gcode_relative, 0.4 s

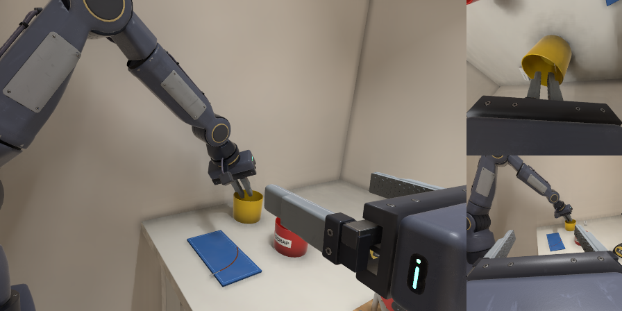R 451 -72 288, -6 99 -10, 100 6 -2, 110. L 592 401 71, 52 20 -83, -78 49 -38, 12. Camera 277 -252 384, 37 88 -28, 93 -37 6

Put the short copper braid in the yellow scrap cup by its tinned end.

T2 G91 G1 X-20.4 Y-7.9 Z59.5 A0.0 B0.0 C0.0 S51.5
